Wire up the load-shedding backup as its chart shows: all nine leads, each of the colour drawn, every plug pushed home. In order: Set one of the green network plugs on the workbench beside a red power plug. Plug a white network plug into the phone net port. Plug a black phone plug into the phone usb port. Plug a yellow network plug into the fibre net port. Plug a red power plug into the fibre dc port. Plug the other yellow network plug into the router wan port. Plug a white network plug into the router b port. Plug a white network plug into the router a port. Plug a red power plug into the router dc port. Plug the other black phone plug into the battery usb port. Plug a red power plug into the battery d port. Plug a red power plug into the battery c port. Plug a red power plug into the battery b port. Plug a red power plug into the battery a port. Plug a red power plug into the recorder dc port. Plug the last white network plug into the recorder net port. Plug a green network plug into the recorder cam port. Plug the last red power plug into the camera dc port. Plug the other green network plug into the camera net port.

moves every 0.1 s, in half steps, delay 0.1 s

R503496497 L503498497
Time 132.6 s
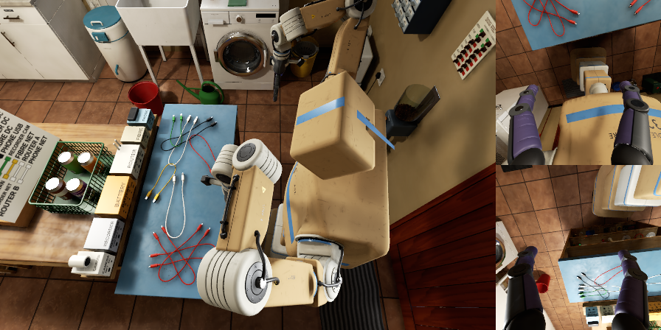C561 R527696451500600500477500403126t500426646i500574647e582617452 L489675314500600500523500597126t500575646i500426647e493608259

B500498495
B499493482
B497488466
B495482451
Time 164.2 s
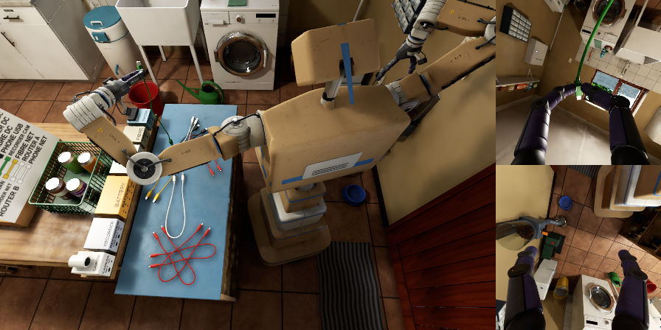C561 R650695462500600500403500476126t500426646i500574647e676617413 L404651425538522590413541527005t500512645i500490645e423658336

hold
hold
hold
hold
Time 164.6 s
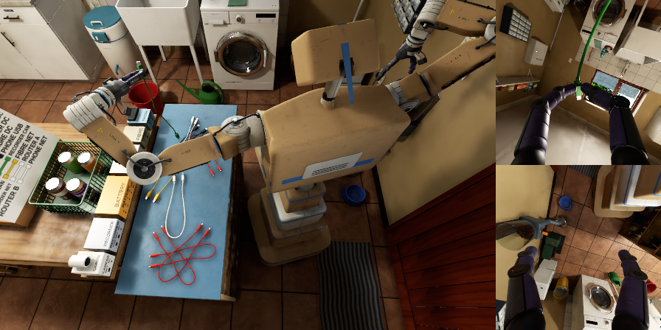C561 R650695462500600500403500476126t500426646i500574647e676617413 L404651425538522590413541527005t500512645i500490645e423658336

hold
hold
hold
hold
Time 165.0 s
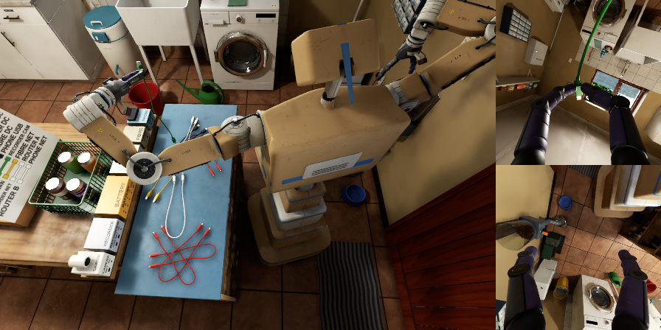C561 R650695462500600500403500476126t500426646i500574647e676617413 L404651425538522590413541527005t500512645i500490645e423658336

hold
hold
hold
hold
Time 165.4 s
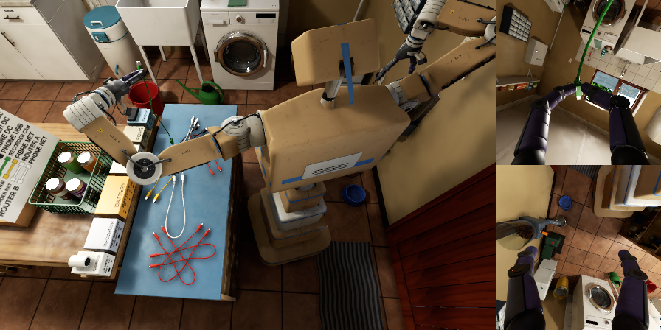C561 R650695462500600500403500476126t500426646i500574647e676617413 L404651425538522590413541527005t500512645i500490645e423658336

hold
hold
hold
hold
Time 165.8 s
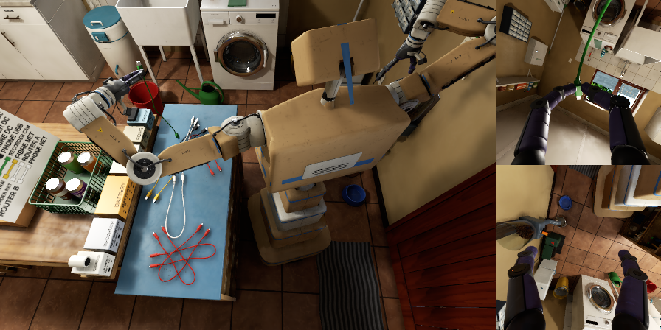C561 R650695462500600500403500476126t500426646i500574647e676617413 L404651425538522590413541527005t500512645i500490645e423658336

hold
L512502484498502499500
L523510467497504497500e516504469
L536518449497508495500e523510456
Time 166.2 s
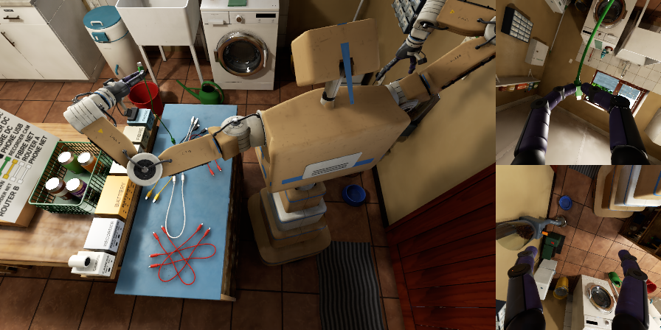C561 R650695462500600500403500476126t500426646i500574647e676617413 L405652423539523589413542528005t500512645i500490645e424658335

L547526437495510493500e528514453
L549528432494510492500e535510448
L551530430494510492500e543504445
L554532430494512492500
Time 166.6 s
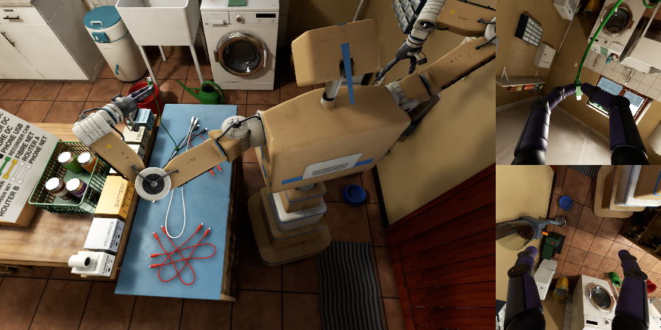C561 R650696462500600500403500476126t500426646i500574647e676617413 L414658410546523586417547531005t500512645i500490645e430661325

L554530430492512493500
L548532430491512492500
L542536433492510493500
L533542438494510495500
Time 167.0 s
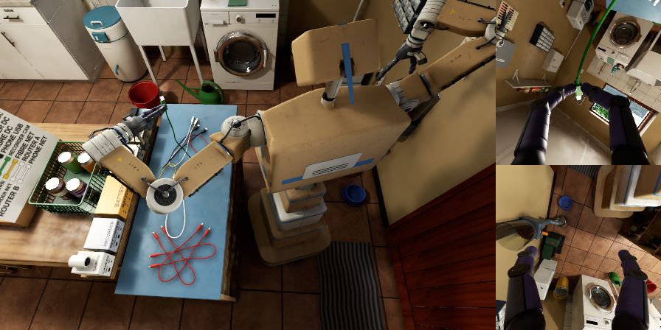C561 R650695462500600500403500476126t500426646i500574647e676616413 L424665395553524581423553535005t500512645i500490645e439660315

L520546443494510495500
L509548450494508498500
L503550454496508499500
L500552457496508499500
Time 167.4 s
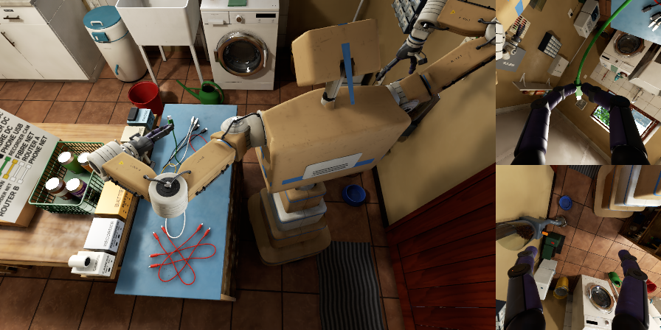C561 R650695462500600500403500476126t500426646i500574647e676616413 L428676383558525577426556537005t500512645i500490645e446650311

L500552457494508500500
L501552456494506500500
L503554452496506499500
L503556445496508499500
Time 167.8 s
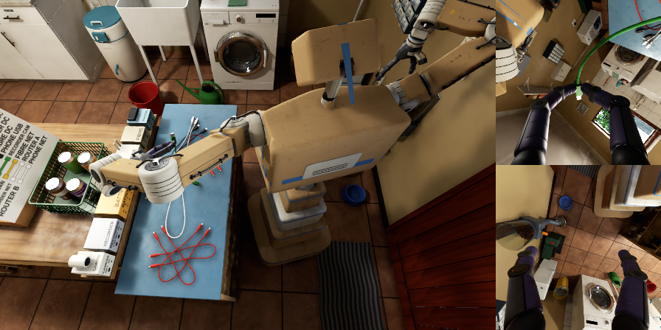C561 R650695462500600500403500476126t500426646i500574647e676617413 L428687374562527574429558539005t500512645i500490645e444639317

L505558440493508499500
L506558439493508499500
L507560437494508500500
L512562438494510500500
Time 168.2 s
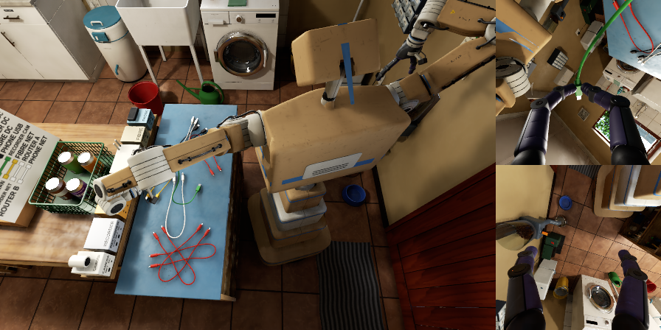C561 R650695462500600500403500476126t500426646i500574647e676617413 L429700361566528569432561541005t500512645i500490645e437637325

L519566442493510499500
L531566455493510499500
L545566470493510499500
L558564482494510500500
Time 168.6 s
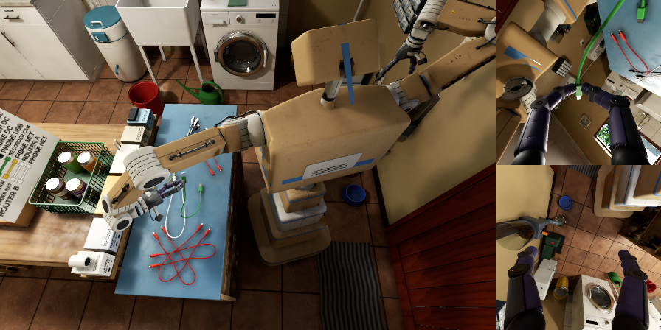C561 R650695462500600500403500476126t500426646i500574647e676617413 L434715349571530564435563543005t500512645i500490645e431645329

L563562489493510502500
L563562494490508505500
L559564499486506509500
L546566511480502520500
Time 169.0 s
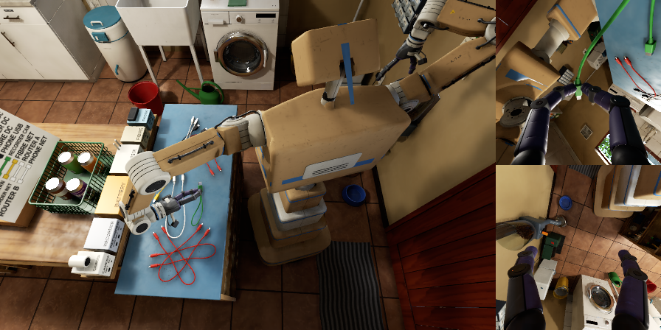C561 R650695462500600500403500476126t500426646i500574647e676616413 L447729347574534558437564543005t500512645i500490645e430649328

L536566523472498532500
L523564531470494540500
L515558534470494546500
L509554535471498549500e545478467
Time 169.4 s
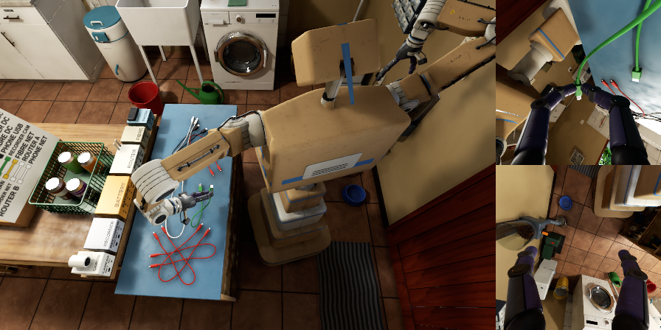C561 R650695462500600500403500476126t500426646i500574647e676616413 L453744352562559551423555531005t500512645i500490645e437647320

L510556538472500550500
L507550535475500544500
L504544535477498538500
L501534530481498531500
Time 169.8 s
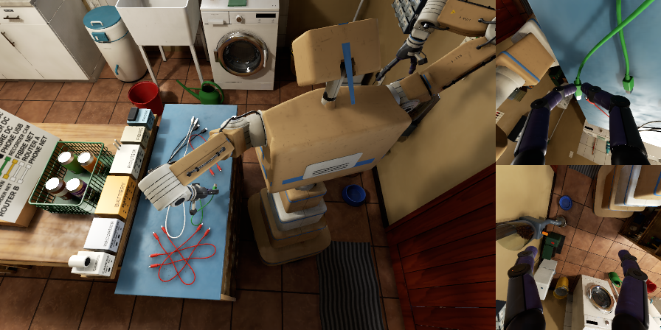C561 R650696462500600500403500476126t500426646i500574647e676616413 L455756360539584538408532522005t500512645i500490645e444645315

L499526526485500524500
L499520523487500521500
L498516517488500516500
L499510510
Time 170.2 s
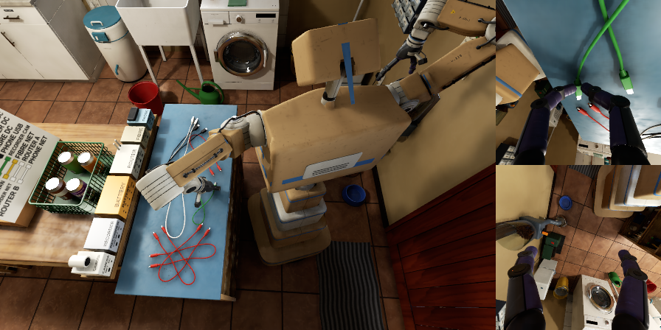C561 R650696462500600500403500476126t500426646i500574647e676616413 L454763365523593528404518519005t500512645i500490645e440648317

L499502504499500504500
L500498500
hold
hold
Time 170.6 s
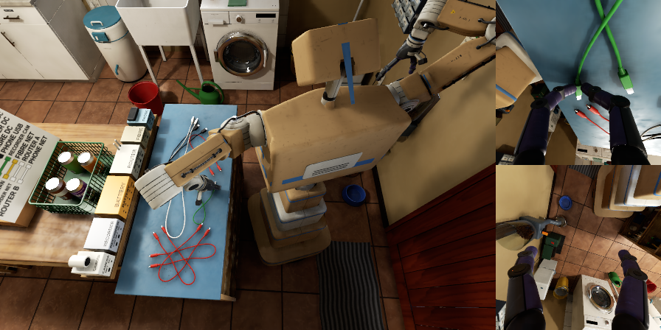C561 R650696462500600500403500476126t500426646i500574647e676616413 L454764366520594527403516519005t500512645i500490645e439650318

hold
L500500500
L500502500
hold
hold
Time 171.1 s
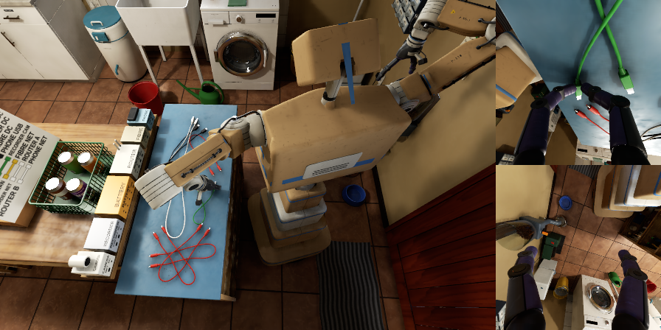C561 R650696462500600500403500476126t500426646i500574647e676616413 L454764366521594527403516519005t500512645i500490645e439650318

L500498500
hold
R500498500
hold
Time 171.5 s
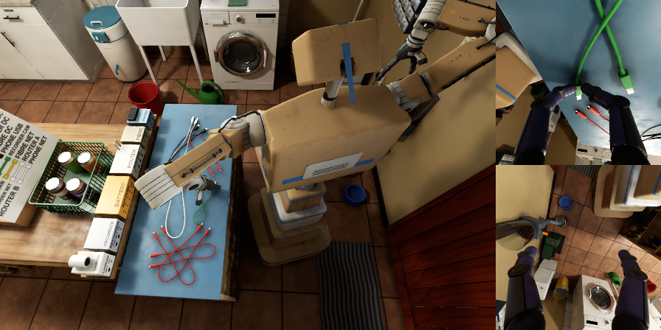C561 R650696462500600500403500476126t500426646i500574647e676616413 L454764366520594527403516519005t500512645i500490645e439650318

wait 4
Lt500485492i500522489
Lt500495498i500507497
Lt500501500i500499500
Lt500503500i500497500
Lt500505500i500495500
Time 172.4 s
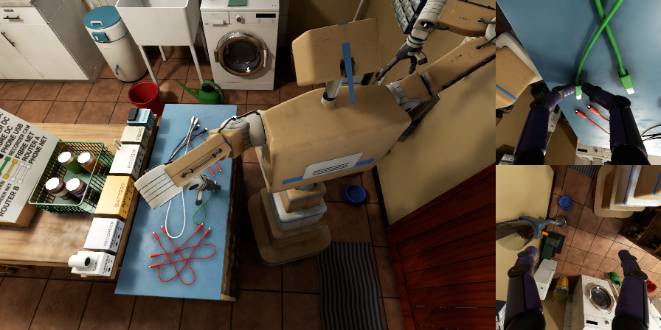C561 R650696462500600500403500476126t500426646i500574647e676616414 L454764366521594527403516519009t500513645i500488645e439650318

Lt500507501i500494501
Li500494501
Li500496501
L500494500t500501500
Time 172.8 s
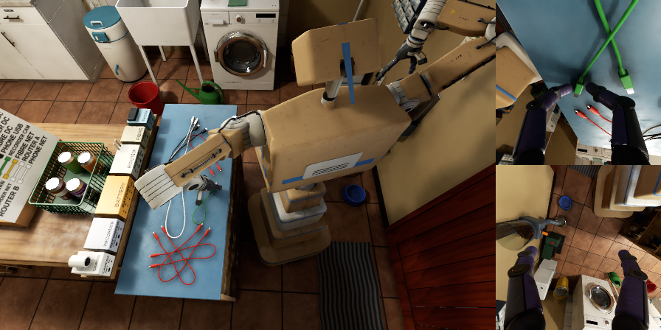C561 R650696462500600500403500476126t500426646i500574647e676616413 L454764366521594527403516519022t500520646i500482646e439650318

L502482504
L501468511
L495456527
L485452548
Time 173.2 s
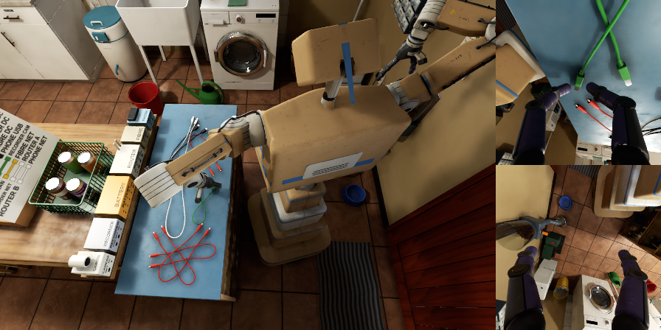C561 R650696462500600500403500476126t500426646i500574647e676616413 L454759368520594527403516519023t500520646i500481646e439647318

L472460574500500503500
L461472596500500506500t500499500i500501500
L455476609500500506500t500499500i500500501e443530556
L455478609502500507500
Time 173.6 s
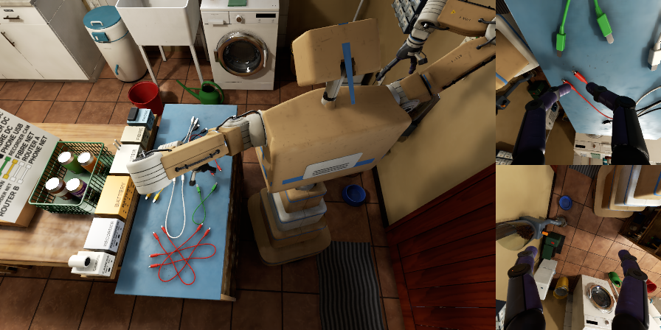C561 R650696462500600500403500476126t500426646i500574647e676616413 L447752385518595526403513519023t500520646i500481646e433645326

L453478611i500499500
L456482611502500507500t500501500
L458486609502500507500
L455490612502500507500t500500501i500501500
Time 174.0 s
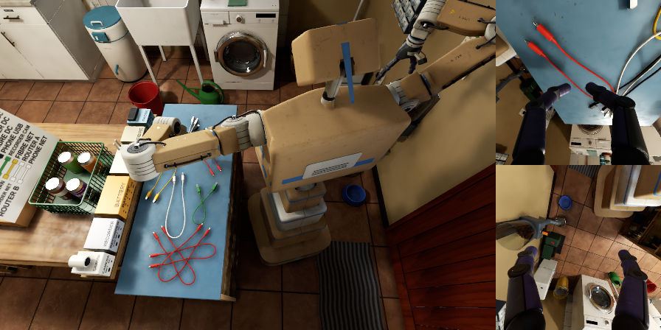C561 R650696462500600500403500476126t500426646i500574647e676616413 L437748409514595527402509519023t500520646i500480647e422654340

L453496611502500507500
L456502608502498507500t500499500
L456506608502500510500
L456508608502500510500
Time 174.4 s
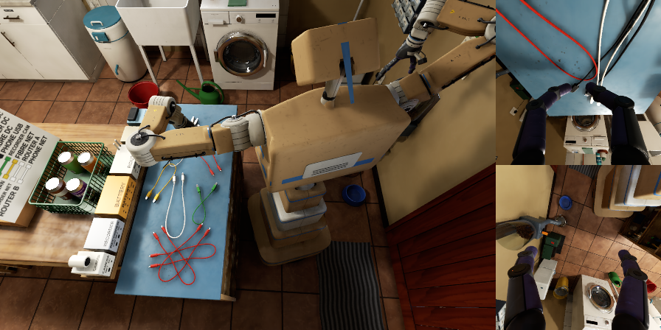C561 R650696462500600500403500476126t500426646i500574647e676616413 L427748433511595528402506519022t500520646i500481647e415667359

L461506593i500499500e504536589
L467504577502500507500
L474502557
L484502536500500506500
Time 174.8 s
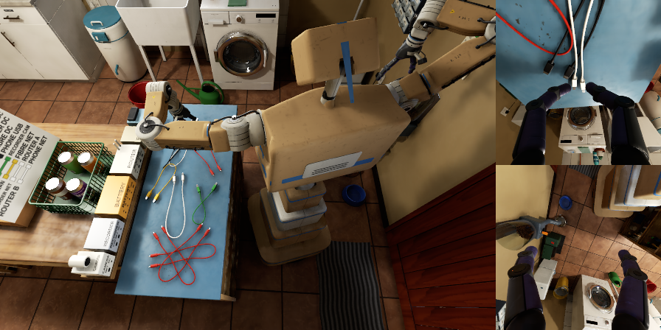C561 R650696462500600500403500476126t500426646i500574647e676616413 L419750452508596528402503519022t500519646i500481647e416676378

L490500515
L497498503502500504500
L500498497
hold
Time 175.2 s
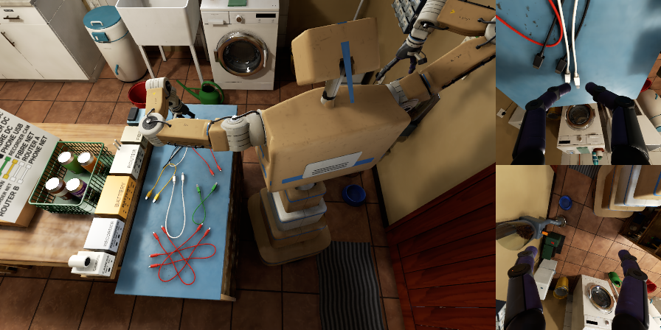C561 R650696462500600500403500476126t500426646i500574647e676616413 L417750455506596529402501519022t500519646i500480647e417677383

L500500500t500499500i500501500
L505510510500498500500t500493498i500510497
L510520519500494500500t500495500i500505500
L513534530502492501500t500496500i500504500
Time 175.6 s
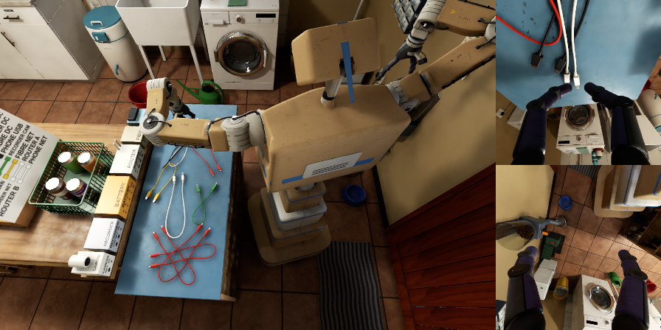C561 R650696462500600500403500476126t500426646i500574647e676616413 L418752457506596529402501518014t500516645i500485646e417678384

L515542534502492501500t500497501i500502501
L511540523t500496501i500504501
L506530508t500497500
L503516500t500495498i500507497
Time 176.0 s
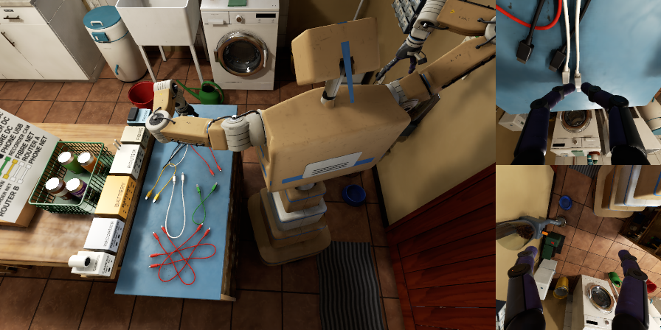C561 R650696462500600500403500476126t500426646i500574647e676616413 L420760463504596529401500514007t500511646i500488647e420683390

L497504497t500489495i500516493
L487498499t500500501i500500501
L477498501t500502501i500499501
L472498502t500499499i500504498
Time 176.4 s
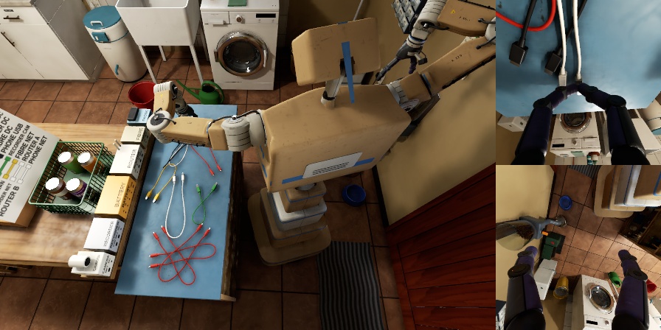C561 R650696462500600500403500476126t500426646i500574647e676616413 L418762463504596529401500514000t500507645i500492646e420684391

L472496502t500496498i500507497
L479482500t500498499i500504498
L487466494t500506501i500495501
L491454476t500509502i500491502
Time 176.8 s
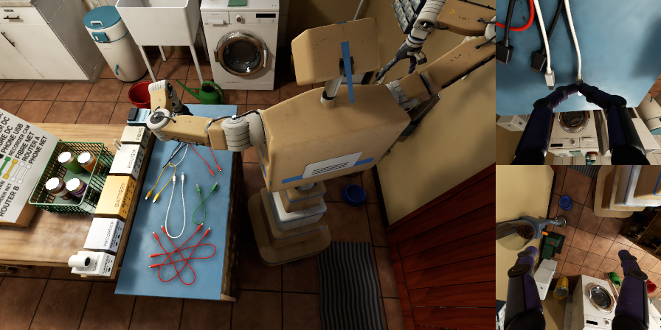C561 R650696462500600500403500476126t500426646i500574647e676616413 L413760464504596529401500514000t500508645i500494645e420683392

L496448465t500509501i500490501
L498456463t500507501i500491501
L498468472
L499484486
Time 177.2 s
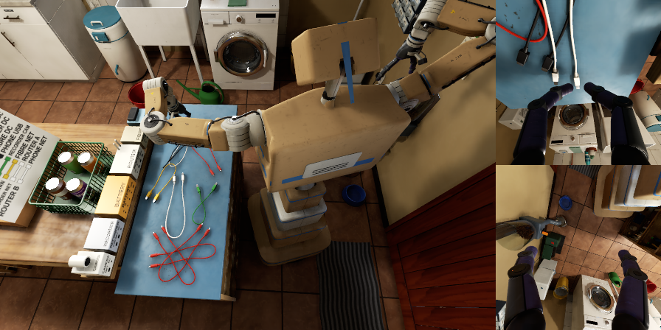C561 R650696462500600500403500476126t500426646i500574647e676616413 L412751457504595530401500513018t500518646i500483646e417678386

Lt500501500
hold
hold
hold
hold
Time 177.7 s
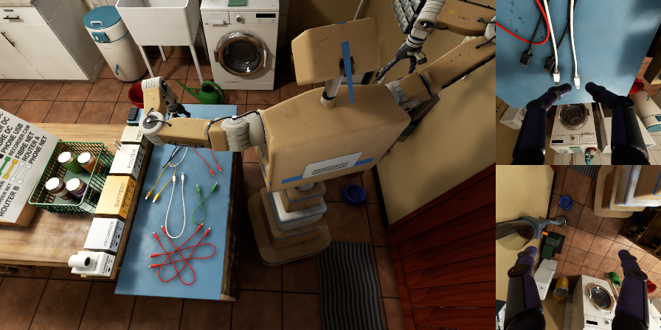C561 R650696462500600500403500476126t500426646i500574647e676616413 L412750457504596529401500514021t500519646i500481647e417677384

L503496497
L503494497
hold
hold
L501500498500498503500
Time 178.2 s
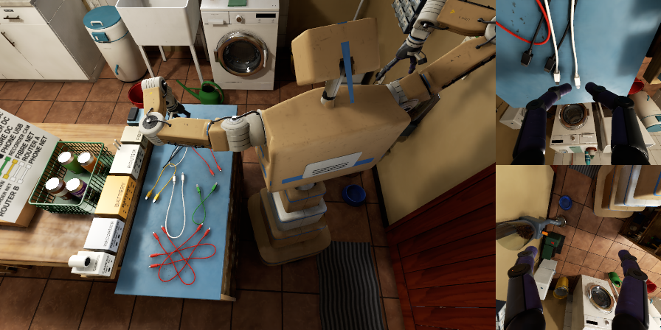C561 R650696462500600500403500476126t500426646i500574647e676616413 L412749456504596529401500514021t500519646i500481647e417677384

L505512507500496506500
L510528519501494511500
L515544529501492517500
L515554534504490520500
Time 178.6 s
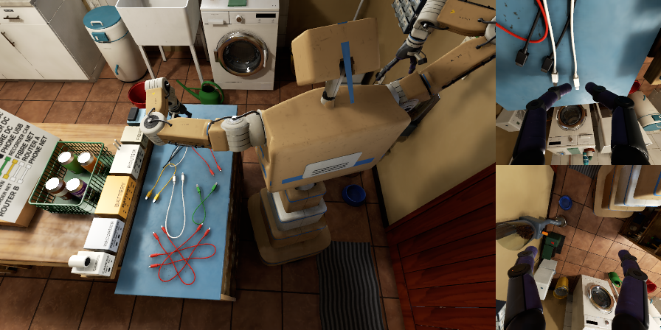C561 R650696462500600500403500476126t500426646i500574647e676616413 L412753458499596529401496511021t500519646i500481647e418679386

L510552525502492515500
L505536510
L503518503
hold
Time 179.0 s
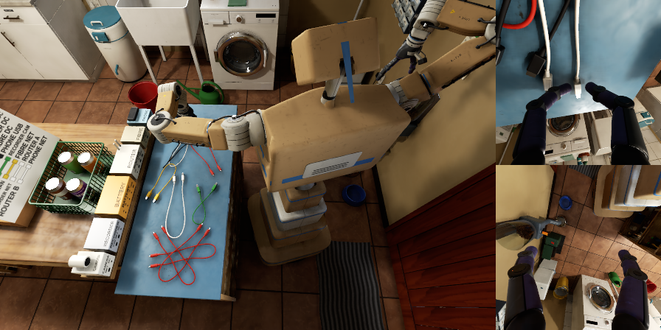C561 R650696462500600500403500476126t500426646i500574647e676616413 L414763464488595530401486506021t500519646i500481647e420685391

hold
Lt500494500i500504501
hold
Lt500494500i500505500
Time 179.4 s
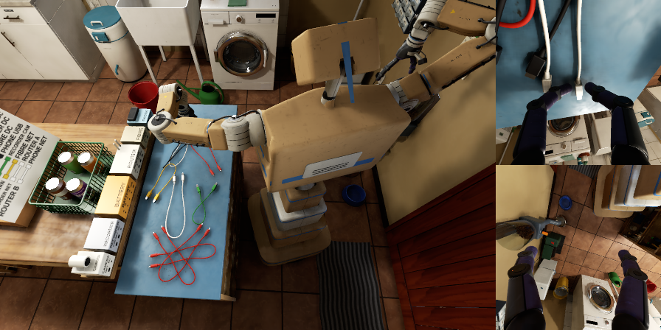C561 R650696462500600500403500476126t500426646i500574647e676616413 L414764464488595530401486506017t500516646i500483647e420685391

Lt500494500i500506500
Lt500494500i500506500
Lt500496498i500506498
Lt500489494i500516492
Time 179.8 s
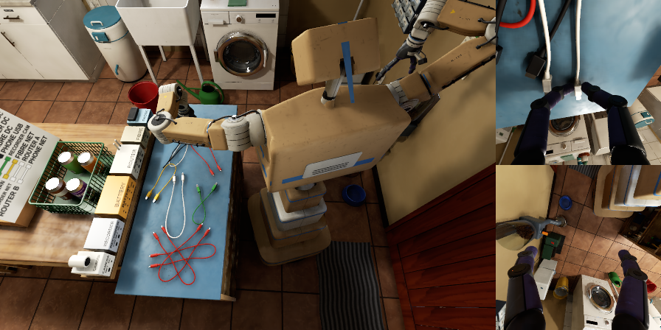C561 R650696462500600500403500476126t500426646i500574647e676616413 L414764464488595530401486506009t500512647i500486648e420685391

Lt500483490i500526485
Lt500484492i500524487
L500498497t500491496i500516493
Lt500493497i500512495
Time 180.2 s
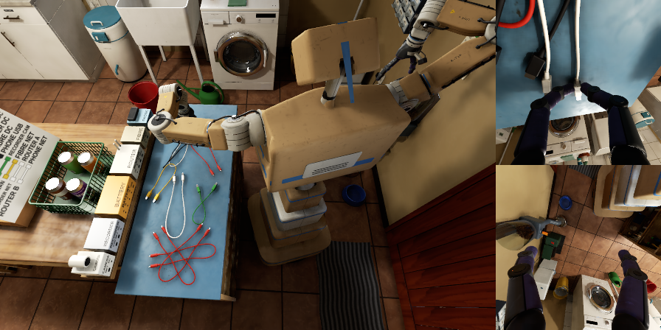C561 R650696462500600500403500476126t500426646i500574647e676616413 L414764464488595530401486506006t500510645i500488646e420685391

hold
hold
L501478498t500490496i500516493
L500460497500496500500
L494448498501478496500i500517492
